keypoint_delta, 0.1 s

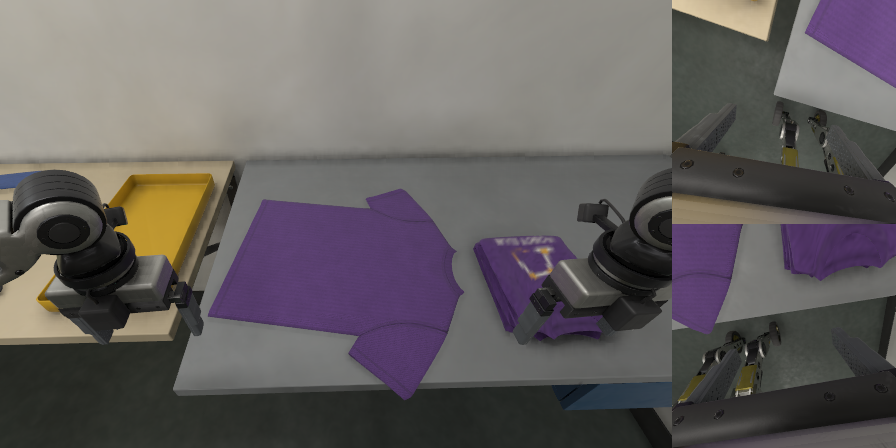R 304 393 218, 0 100 0, 100 0 10, 110. L -250 401 222, 0 100 0, 100 0 10, 110. Base. Head -6 43. Camera 1360, 0 68 73, 100 0 0

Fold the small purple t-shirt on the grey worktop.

R500500500500500500500500500 L500500500500499499500500499 B503500471
